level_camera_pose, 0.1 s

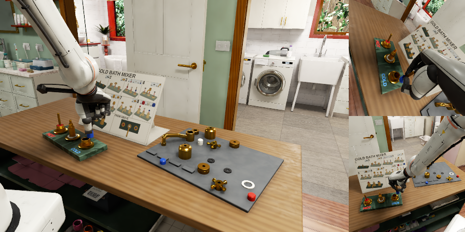R -305 368 780, 0 100 5, -17 -5 98, 0, tips 24 51 154, 26 76 157, 9 64 89, -14 61 80, -31 59 72. Base. Camera 464, 1 36 93, 100 -2 0
R424592445500600505483495598000t500500500i500500500m500500500r500500500l500500500 B500500500

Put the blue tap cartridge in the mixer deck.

R418593447499600506482494598000t500507497i501494496l501500501
